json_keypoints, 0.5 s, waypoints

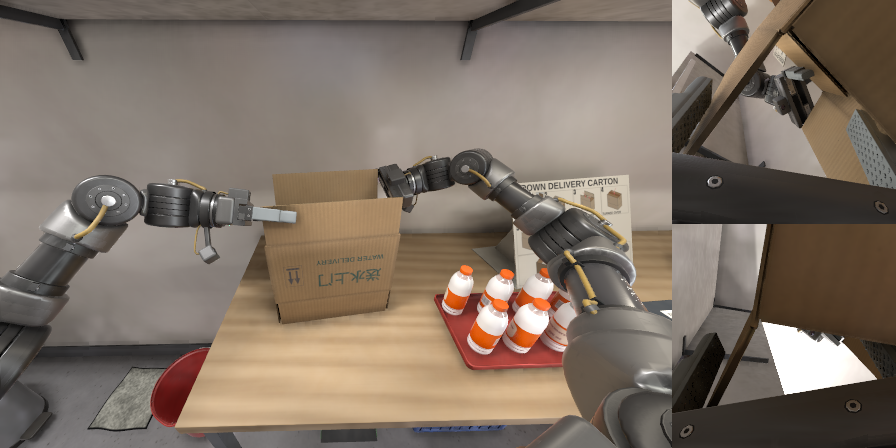R 597 -294 265, 23 95 -22, -90 12 -42, 98. L 541 -105 276, -23 -95 -21, 85 -10 -51, 104. Base. Head -23 31. Camera 131 -36 509, 79 -33 -52, -39 -92 0
{"right": {"points": [570.0, -407.6, 291.2, 650.8, -301.0, 289.4, 544.2, -286.7, 240.1]}, "left": {"points": [569.5, 9.3, 301.2, 594.4, -110.5, 243.9, 488.3, -98.5, 307.3]}, "base": [0.0, 0.0, 0.000], "head": [-0.401, 0.549]}

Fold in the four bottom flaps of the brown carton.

{"right": {"points": [553.1, -403.5, 301.4, 613.7, -288.7, 312.0, 547.0, -291.1, 235.8]}, "left": {"points": [590.1, 9.2, 297.1, 595.9, -104.3, 235.5, 529.9, -104.9, 305.4]}, "base": [-0.1, 0.0, 0.001], "head": [-0.399, 0.550]}
